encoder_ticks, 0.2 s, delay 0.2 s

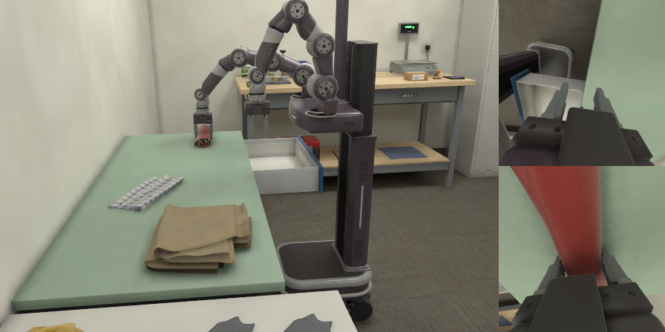R joints 15 66 5 67 0 42 -105, 559 -323 168, 1 0 -100, 100 -1 1, 67. L joints 4 4 22 128 -1 26 86, 321 206 319, -1 1 -100, 100 -1 -1, 51. Torso joints 714. Base. Camera 465 1915 759, -6 -94 -32, -100 7 -2
2219,2796,2106,2810,2049,2521,859,67,2089,2093,2304,3502,2040,2345,3031,51,714,0,0,2048

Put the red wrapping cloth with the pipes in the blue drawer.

2219,2795,2107,2813,2049,2519,858,61,2089,2093,2304,3503,2040,2345,3031,51,714,0,0,2048
